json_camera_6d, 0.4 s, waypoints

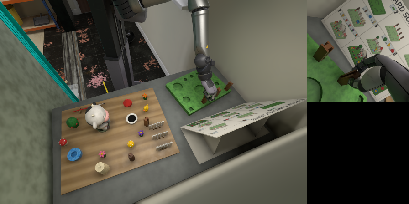R 285 -32 754, 1 53 85, 52 72 -46, 15, tips 12 26 104, 20 53 105, 5 54 105, -8 36 46. Base. Camera 702, 1 -54 -84
{"arm": {"position": [0.285, -0.032, 0.754], "rotation": [0.854, -0.444, 0.273, 0.521, 0.720, -0.458], "gripper": 0.015, "thumb": [0.012, 0.026, 0.104], "index": [0.020, 0.053, 0.105], "middle": [0.005, 0.054, 0.105], "ring": [-0.008, 0.036, 0.046]}, "base": [0.000, 0.000, 0.000]}

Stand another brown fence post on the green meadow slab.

{"arm": {"position": [0.285, -0.027, 0.760], "rotation": [0.854, -0.444, 0.273, 0.521, 0.720, -0.458], "gripper": 0.001, "thumb": [0.013, 0.038, 0.100], "index": [0.019, 0.047, 0.103], "middle": [0.005, 0.048, 0.102], "ring": [-0.008, 0.036, 0.046]}, "base": [0.000, 0.000, 0.000]}
